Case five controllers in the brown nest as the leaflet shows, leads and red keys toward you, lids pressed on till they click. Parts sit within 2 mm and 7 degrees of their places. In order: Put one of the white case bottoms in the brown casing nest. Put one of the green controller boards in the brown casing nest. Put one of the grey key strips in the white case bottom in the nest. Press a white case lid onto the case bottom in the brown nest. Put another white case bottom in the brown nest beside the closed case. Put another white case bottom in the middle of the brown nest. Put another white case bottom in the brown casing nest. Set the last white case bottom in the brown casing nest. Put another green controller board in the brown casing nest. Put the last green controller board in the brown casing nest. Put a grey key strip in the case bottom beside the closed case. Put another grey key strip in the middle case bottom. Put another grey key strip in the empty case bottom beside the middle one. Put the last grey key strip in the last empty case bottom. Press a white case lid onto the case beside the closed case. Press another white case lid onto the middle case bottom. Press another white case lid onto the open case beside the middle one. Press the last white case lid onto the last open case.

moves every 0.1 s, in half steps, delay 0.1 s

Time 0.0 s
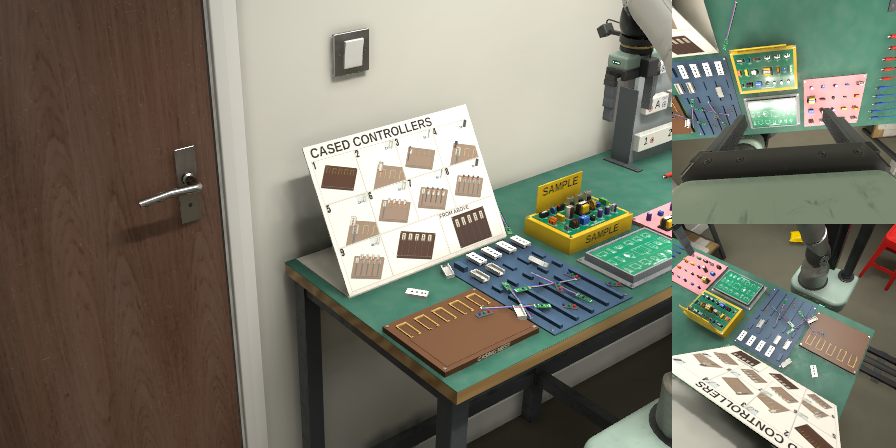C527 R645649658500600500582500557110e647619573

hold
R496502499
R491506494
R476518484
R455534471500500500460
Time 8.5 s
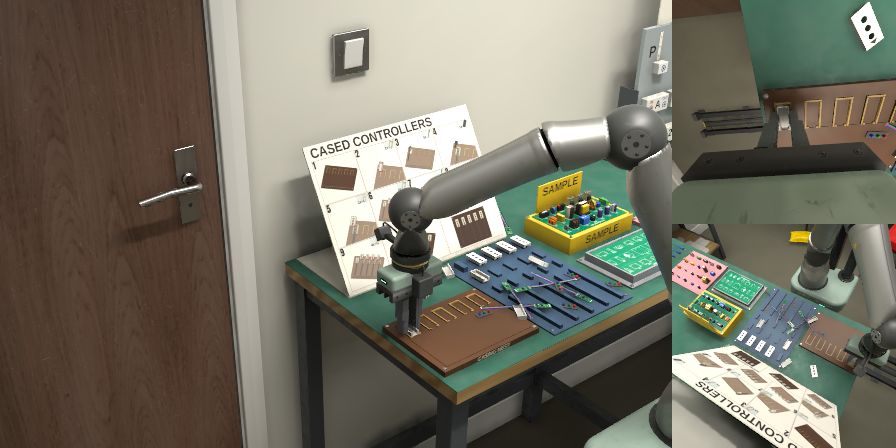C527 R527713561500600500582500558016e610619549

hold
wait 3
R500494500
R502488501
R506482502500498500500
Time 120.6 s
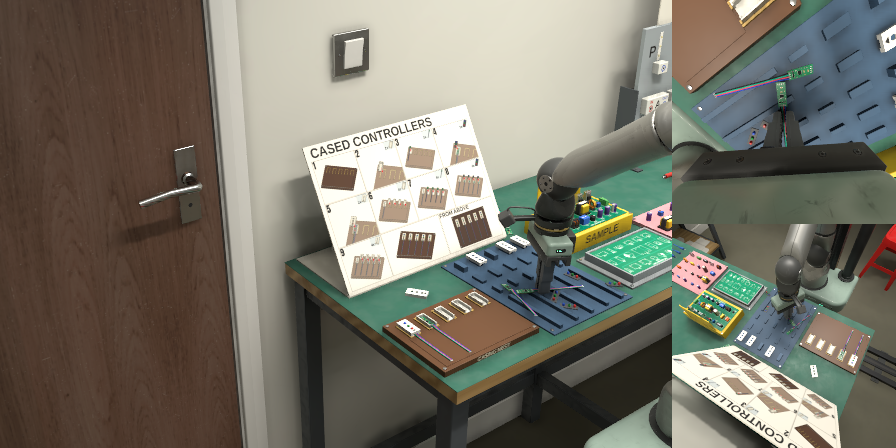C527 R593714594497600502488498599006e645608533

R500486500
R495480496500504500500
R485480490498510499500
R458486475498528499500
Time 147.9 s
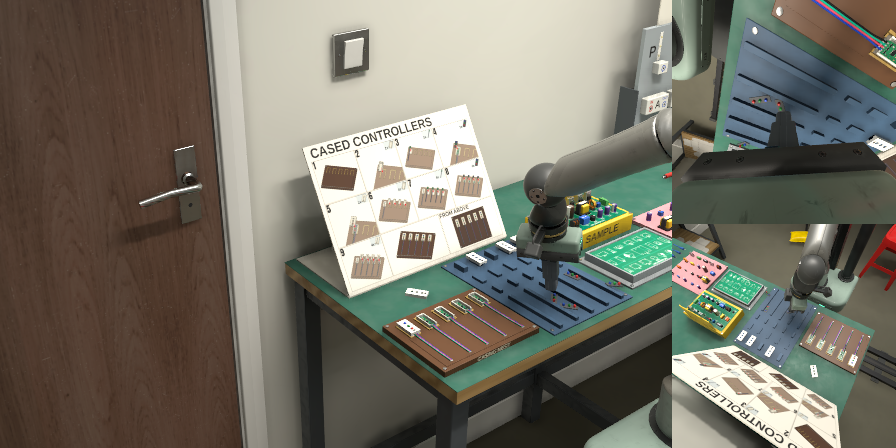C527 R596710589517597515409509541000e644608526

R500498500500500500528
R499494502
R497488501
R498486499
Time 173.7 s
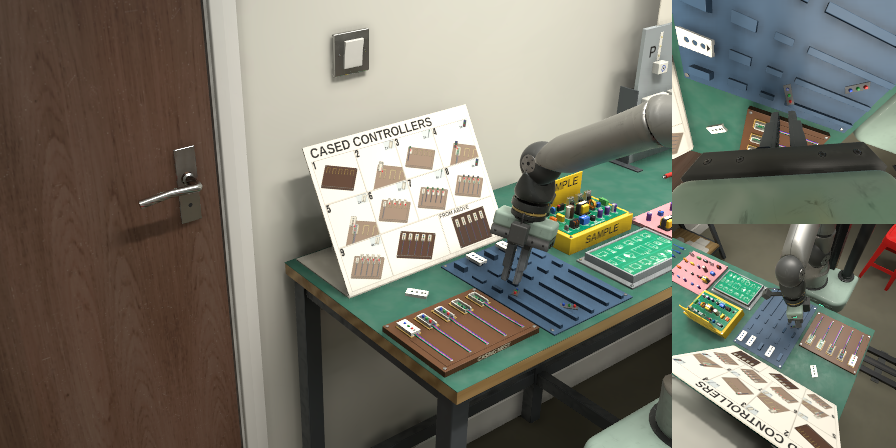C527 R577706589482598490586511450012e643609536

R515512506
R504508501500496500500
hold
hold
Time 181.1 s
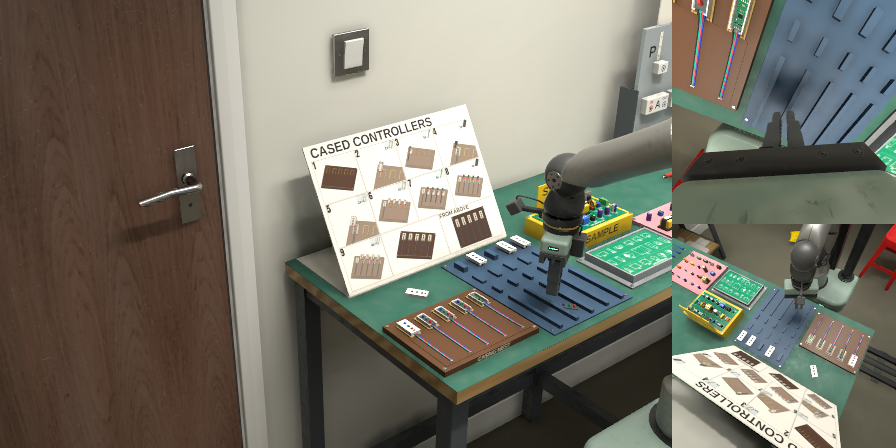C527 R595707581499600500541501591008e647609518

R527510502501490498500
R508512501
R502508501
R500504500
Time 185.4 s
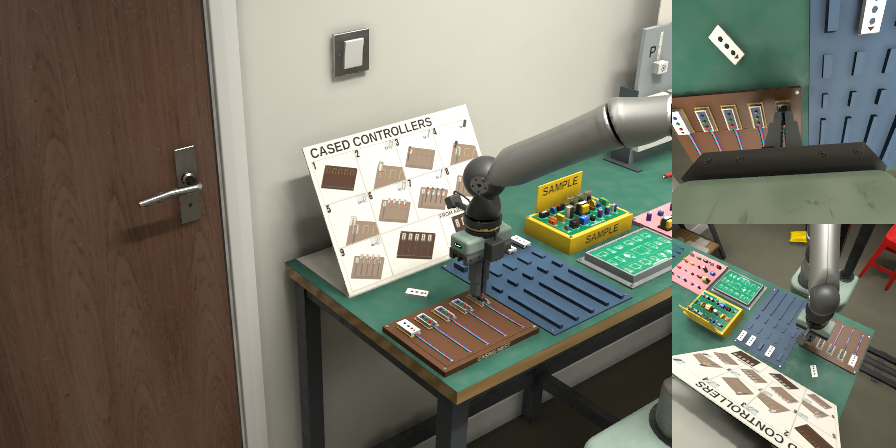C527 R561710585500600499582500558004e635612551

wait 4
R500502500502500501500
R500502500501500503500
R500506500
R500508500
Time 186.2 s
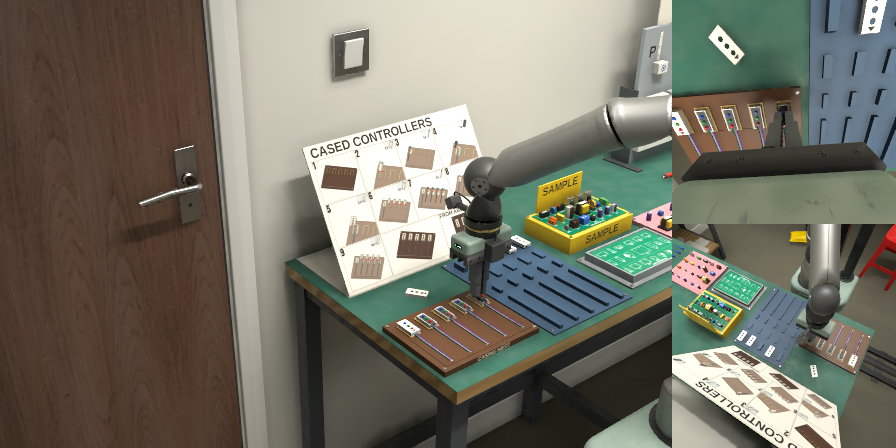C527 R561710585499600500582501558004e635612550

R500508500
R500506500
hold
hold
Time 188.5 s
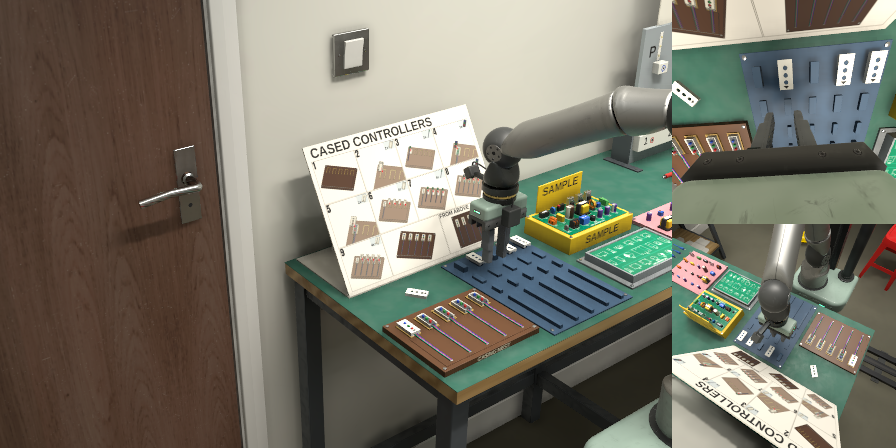C527 R574706615499600499581501558028e638614560

R539498586
R529502568
R517508539
R507512516
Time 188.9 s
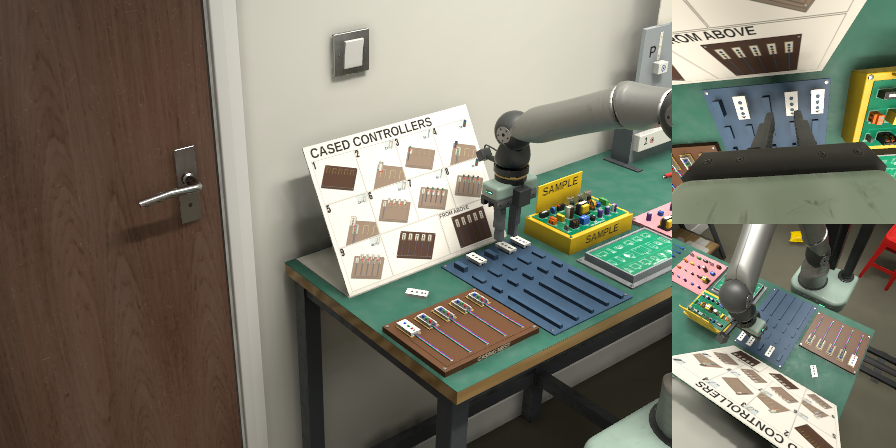C527 R582706634499600499582501557028e640618571

R500510504
R499508502
R500504500
hold
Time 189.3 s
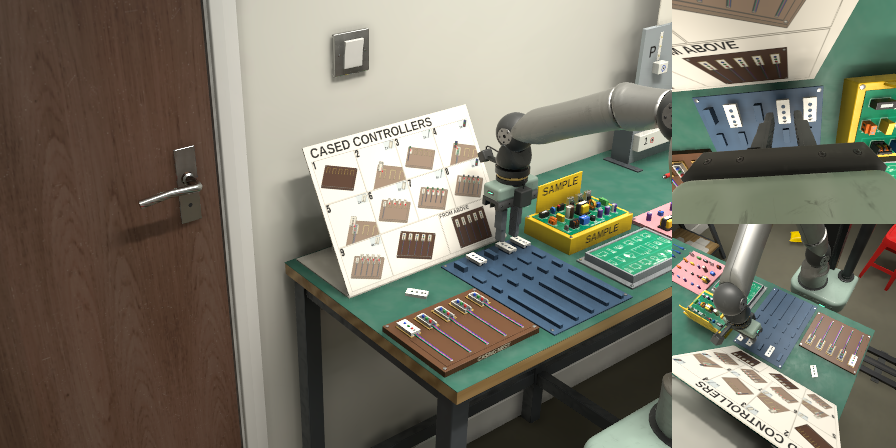C527 R583708637499600500582501557028e640619573

hold
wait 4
R498504499
R498506499
R501512498
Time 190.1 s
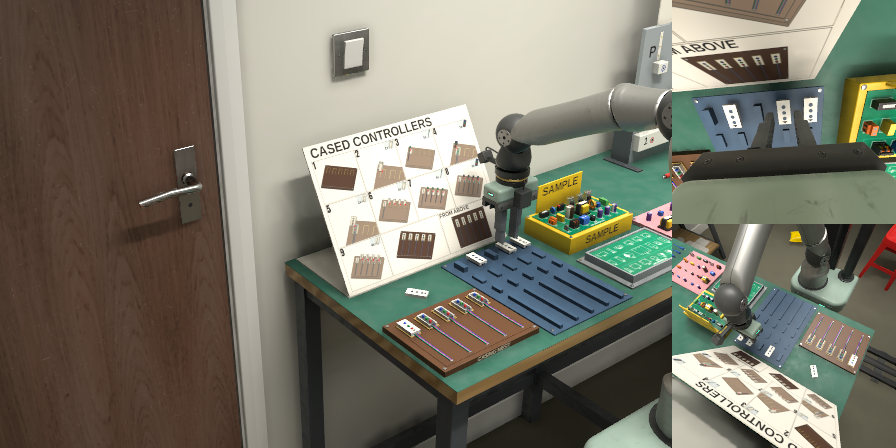C527 R583709636499600500582501557028e640619573

R501516498
R500518500
R500518500
R500514500
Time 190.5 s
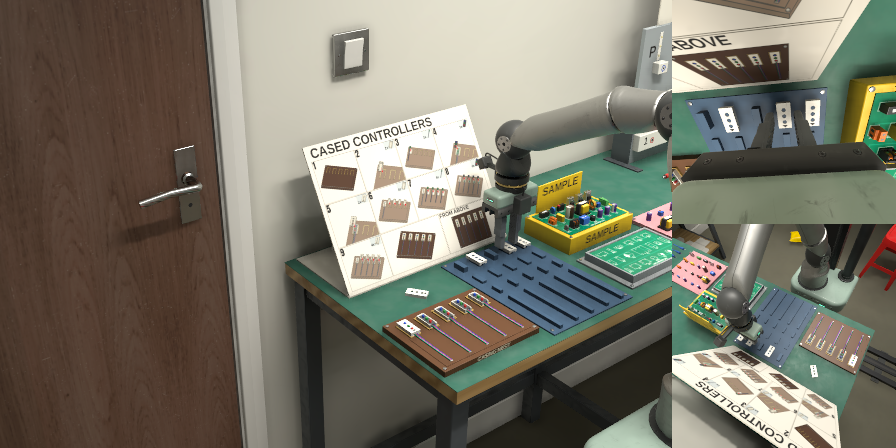C527 R583712636500600500582500557028e639620573

R500508500
hold
hold
R500500500500500500492
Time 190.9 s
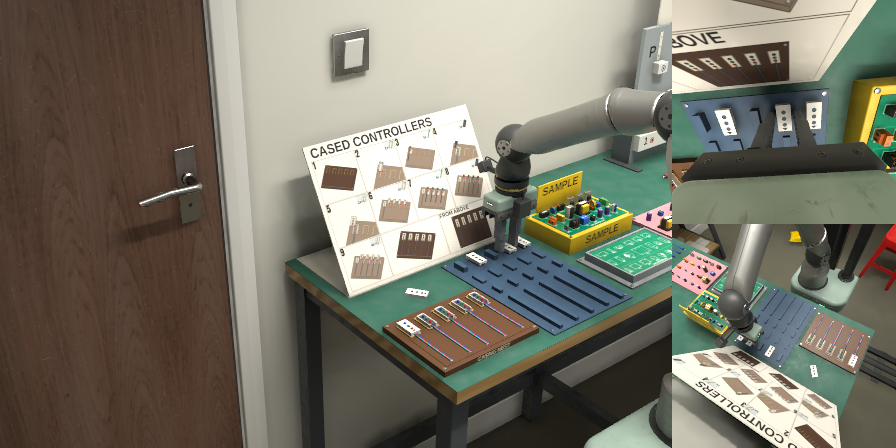C527 R583714636500600500582500557028e639620574

hold
hold
hold
R500500500500500500493
hold
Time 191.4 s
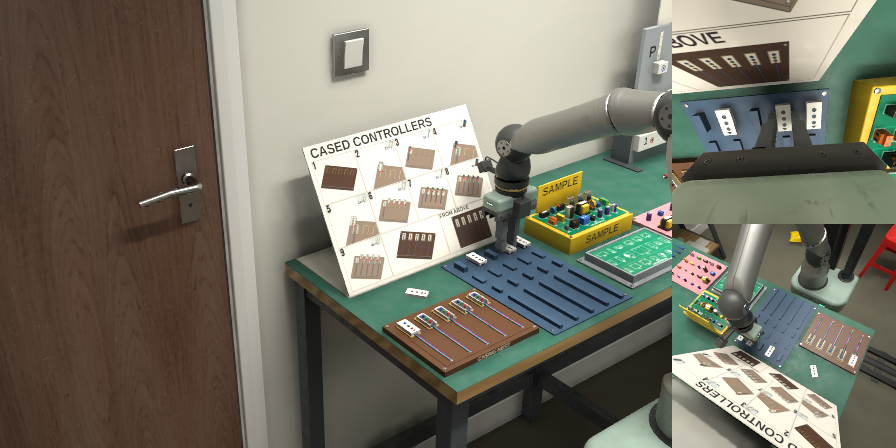C527 R583714636500600500582500557020e639620574

R500500500500500500493
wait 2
R500494500
R498486499
R497480497
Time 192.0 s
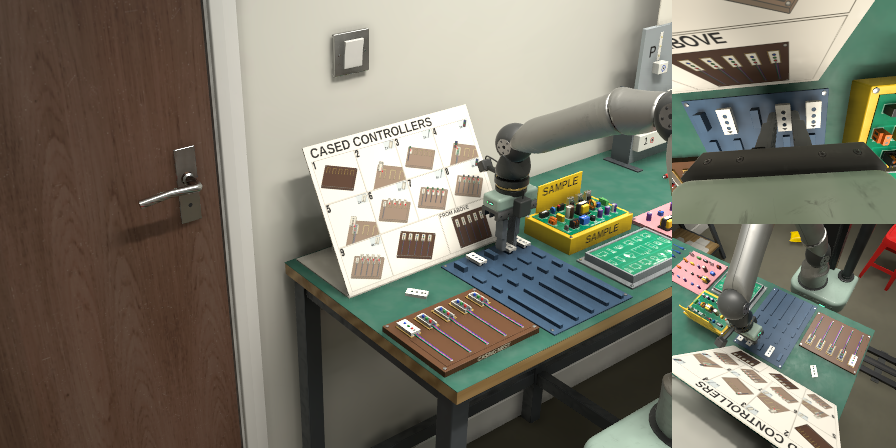C527 R583713636500600500582500557020e639620574

R493478491
R481484471
R464494449
R448498425
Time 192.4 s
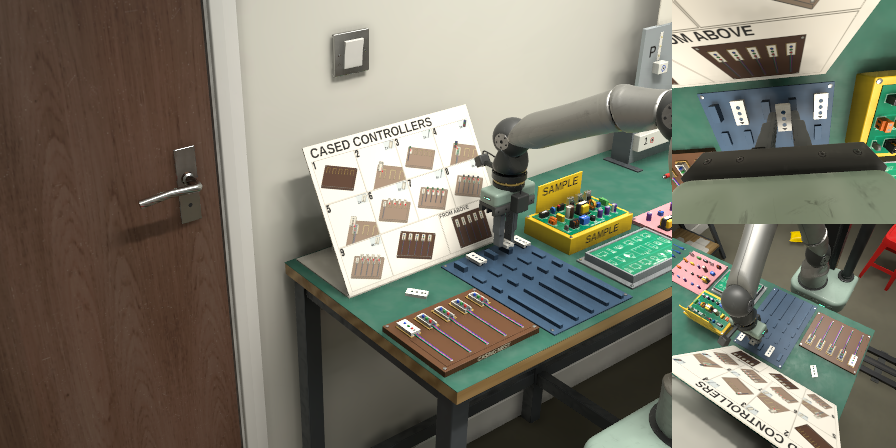C527 R580709632499600500582500557020e639619571

R437496408
R433496402
R432496402
R432496400
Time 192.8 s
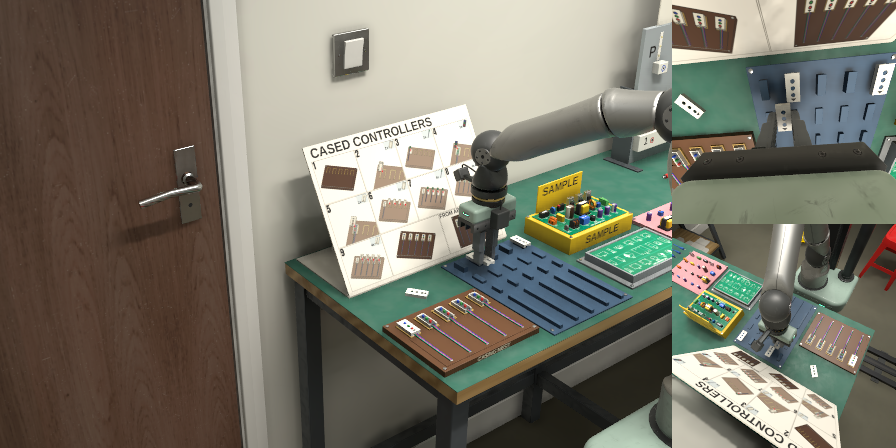C527 R568709614500600500582500557020e635616563

R432496400e481498484
R432496402
R433496402
R430496399
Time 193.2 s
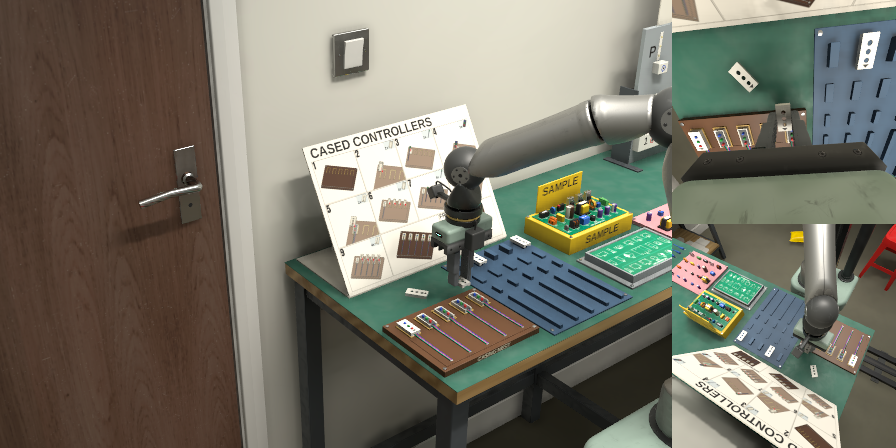C527 R551708589500600500582500557020e630615559

R435496405
R446500420
R457502440
R475508464
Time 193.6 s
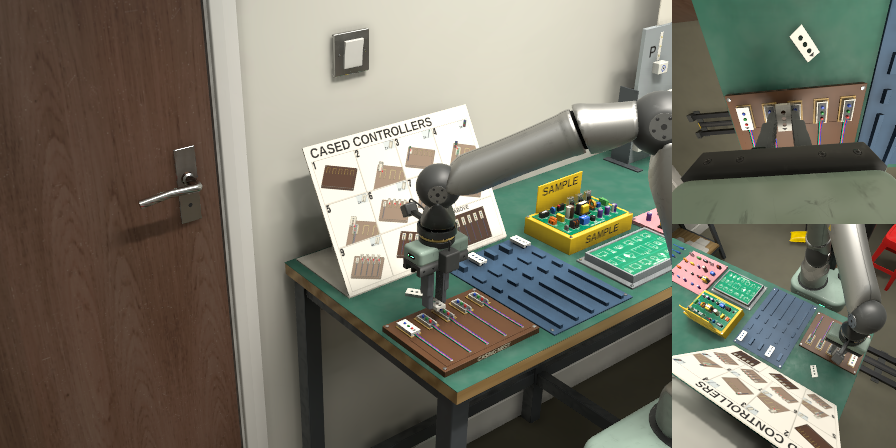C527 R538707570500600500582500557020e622616556

R490510483
R497510497
R498508499
R500506500
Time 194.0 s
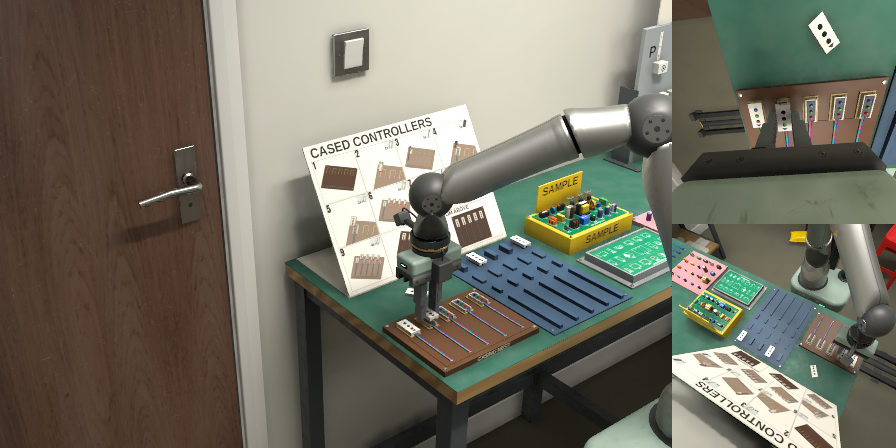C527 R535709567500600500582500557020e620617557

hold
hold
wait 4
R500500500501498498500
hold
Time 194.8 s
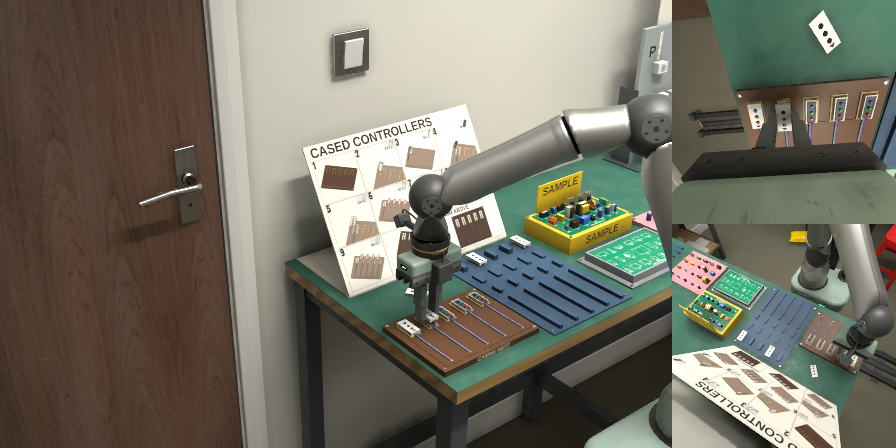C527 R536710567500600500582500557020e619617557

R499506502501500498500
R501510503503500499500
R500512500
R501510498
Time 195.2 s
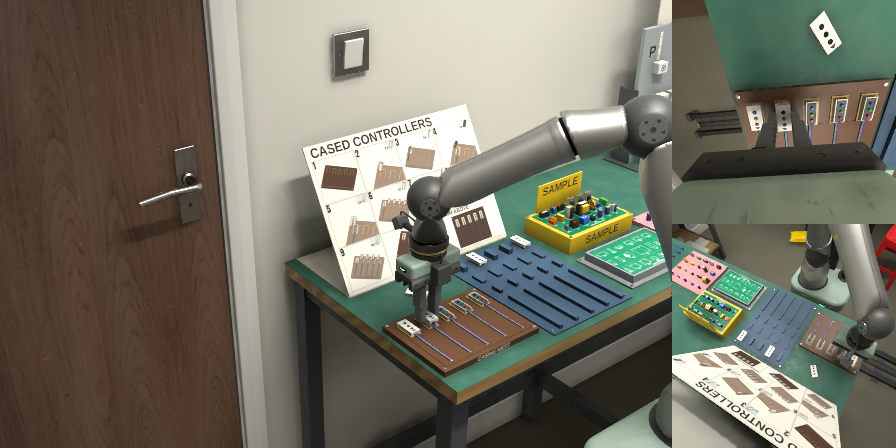C527 R535711567501600501582499558020e618618557

R500508500
R500504500
R500502500
hold
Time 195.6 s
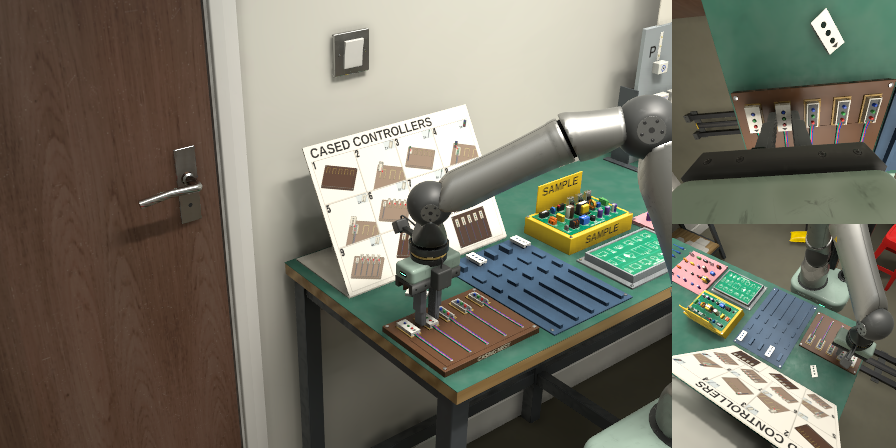C527 R536713567501600501581499558020e618618557

hold
R500504500
R500508500
R500512500
R500518500
R500520500
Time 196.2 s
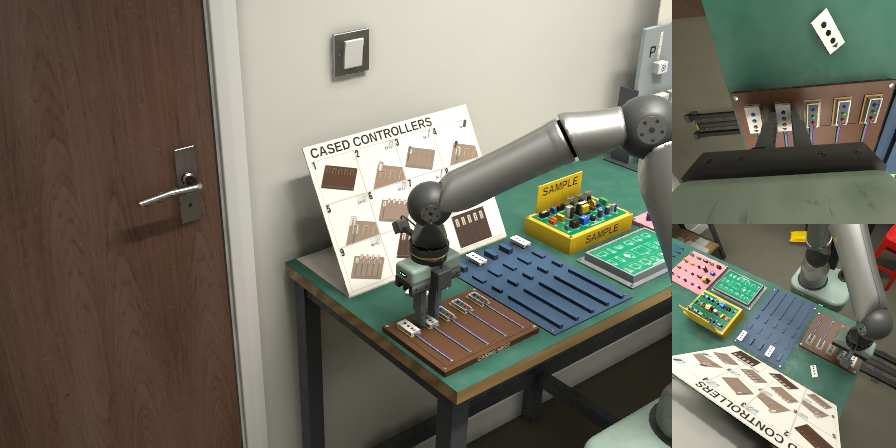C527 R536713567501600502581499558020e618618558

R500522500
hold
hold
R500514500
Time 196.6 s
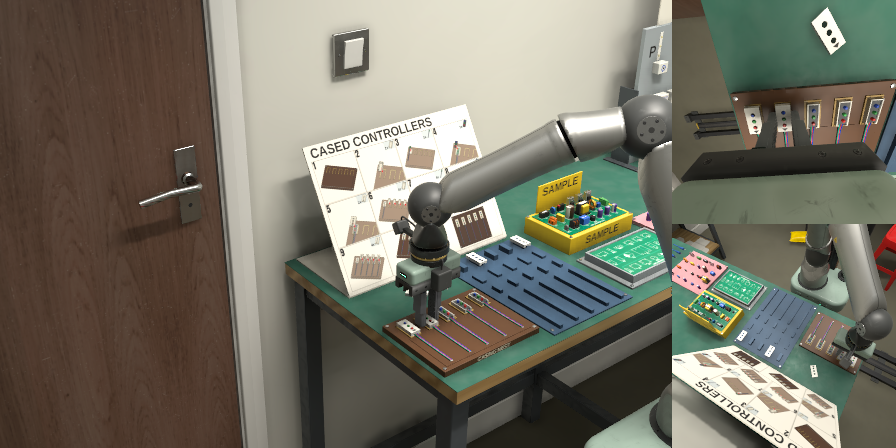C527 R536713567500600501581499558020e618618558

R500508500
R500502500
R500498500
R500498500500500500504
R500498500
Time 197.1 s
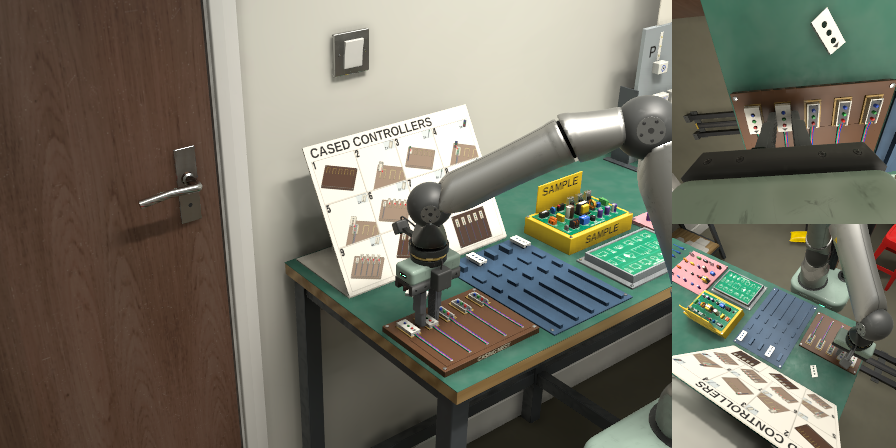C527 R536713567501600501581499558020e618618557

hold
hold
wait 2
R500500500500500500510
R500500500500500500505
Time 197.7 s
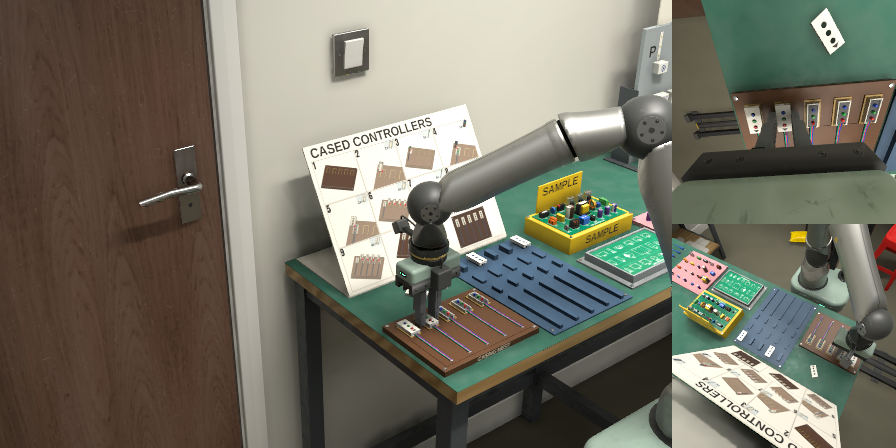C527 R536713567501600501581499558020e618618557

hold
hold
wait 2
R500494500
R499488502
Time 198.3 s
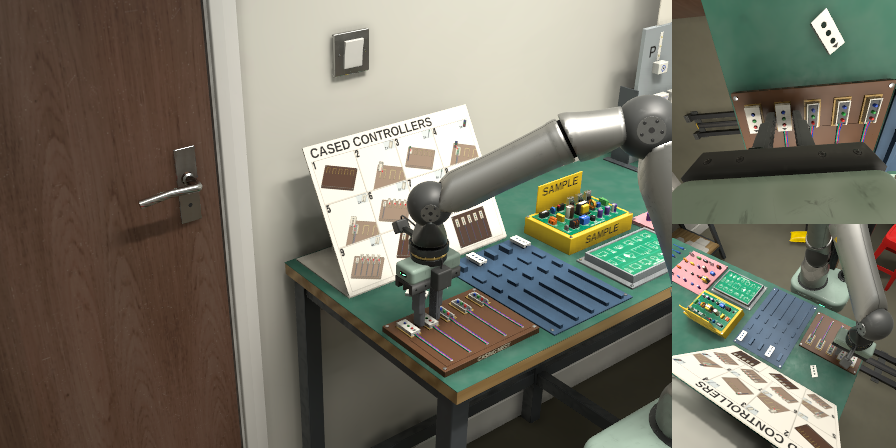C527 R536713567501600501582499558025e618618557

R499484508500494500500
R499482523500484500503
R497486561498464499500e503512536
R493494594497444501500e500522558
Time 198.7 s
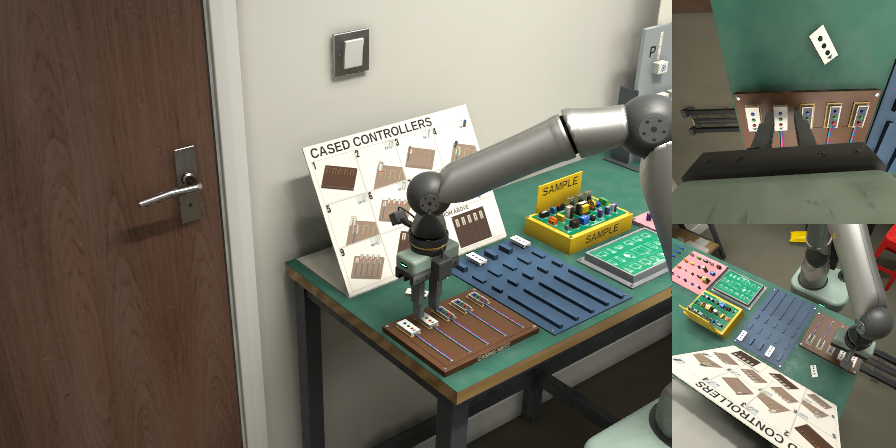C527 R535709571501600501575499566028e619618558

R491500608497436501500e497528566
R494502601499438502500e496532563
R497510572500458500500e497526546
R498512538500478500500
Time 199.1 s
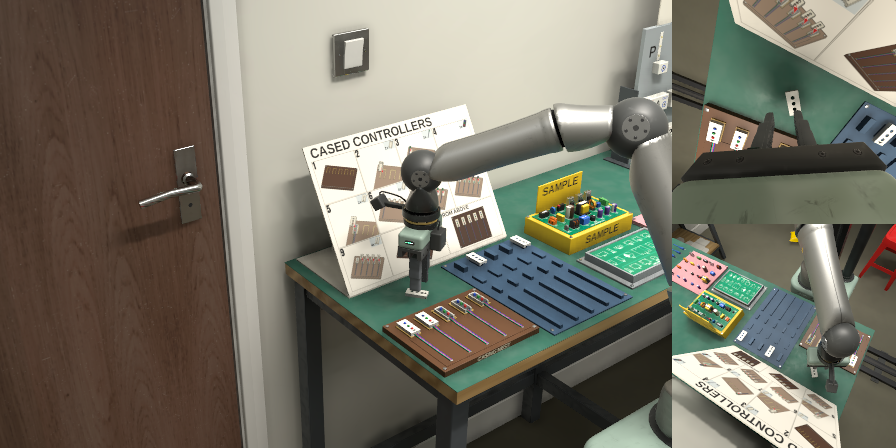C527 R534709591500600500543500590028e618624571

R497510512
R499508502502498501500
hold
R500502500500500500500
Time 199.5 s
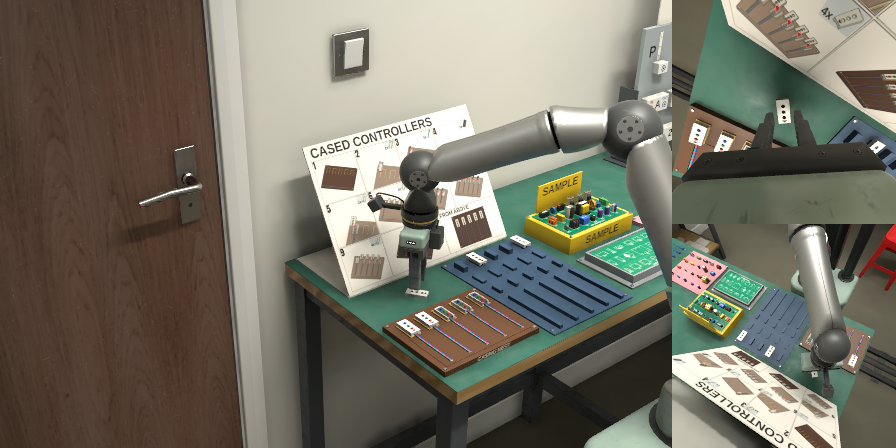C527 R534711596500600500533500594028e618626575

hold
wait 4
R500502500
R500506500
R498512499
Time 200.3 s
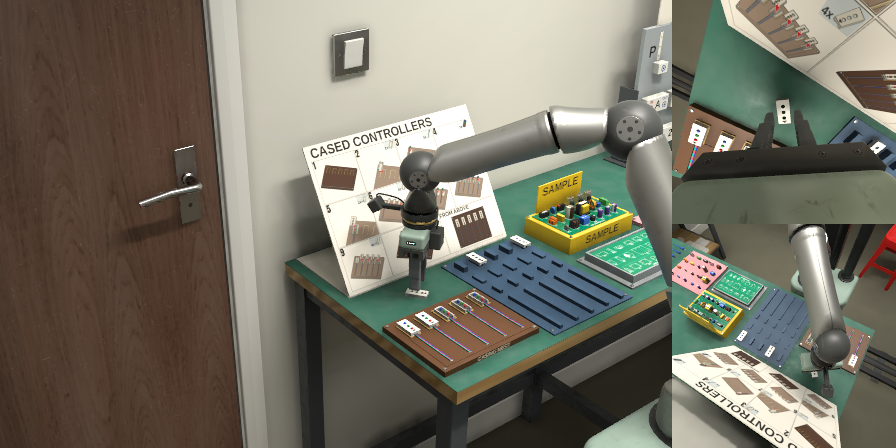C527 R534711596500600500533500594028e618626575

R499516497
R501518498
R502518501
R500514500
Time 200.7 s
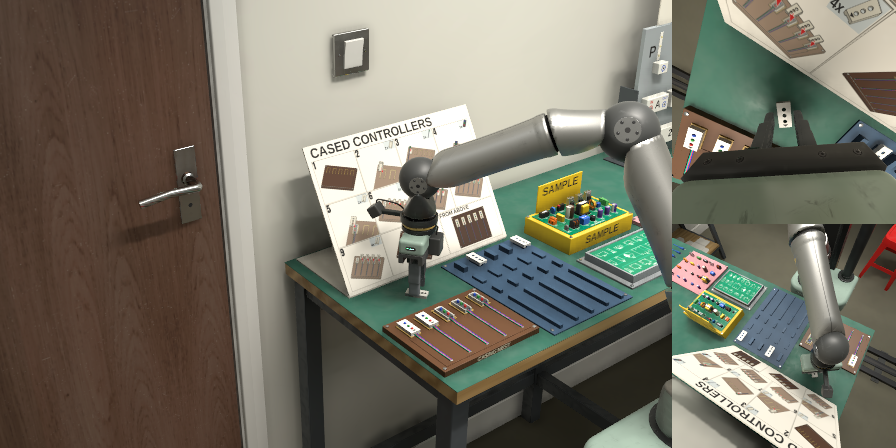C527 R533714596500600500533500594028e617627576

R500508500
hold
hold
R500500500500498500492
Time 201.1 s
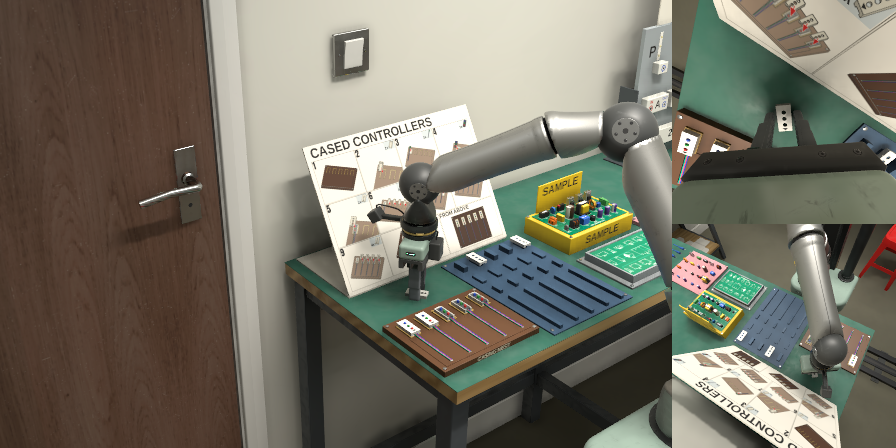C527 R533717596500600500533500594028e617627576

hold
R500500500500500500500
hold
R500500500500500500492
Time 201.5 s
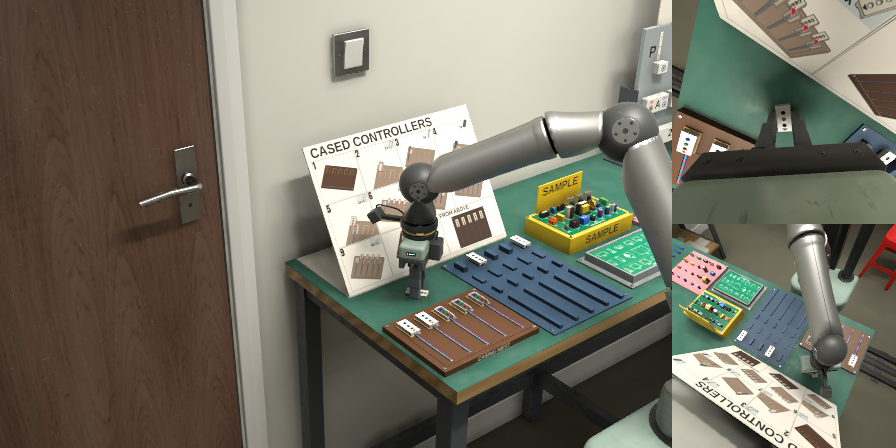C527 R533717596500600500532500595020e617627576

hold
hold
hold
R500492500
R501482496500504500500
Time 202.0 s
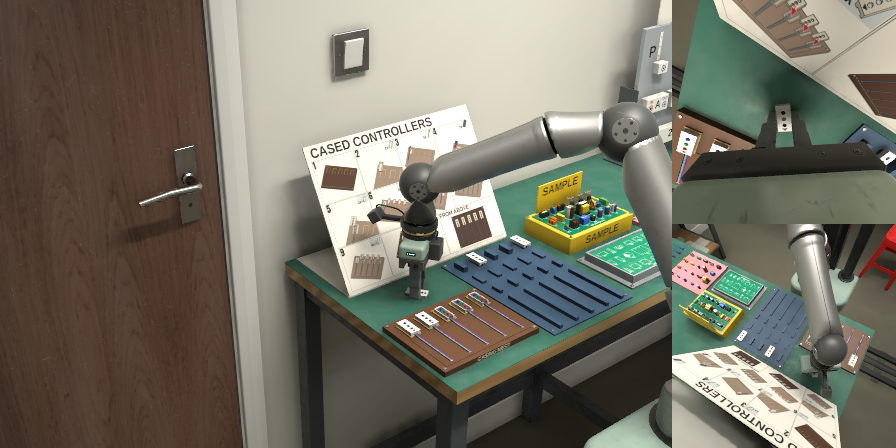C527 R533717596500600500532500595020e617627576

R510474480500516500504
R519470458500532500500
R532470425500558500500
R543476403500576500500
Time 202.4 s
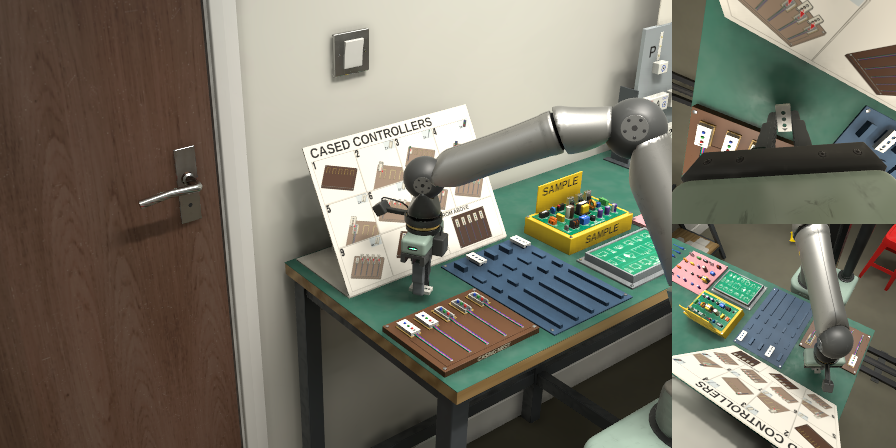C527 R536711591499600500544500590020e619623571

R539488414500566500500
R527500444498544499500
R513506473498522499500
R503506493
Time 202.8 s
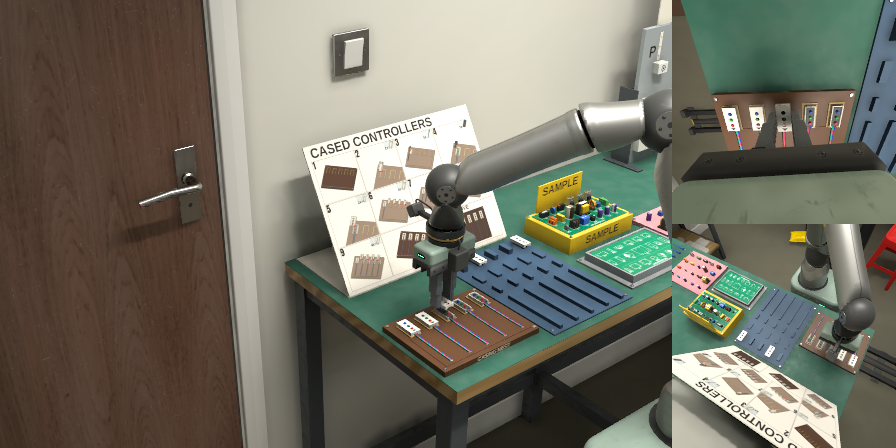C527 R543709574499600500580500559020e625615555

R500506500
hold
hold
hold
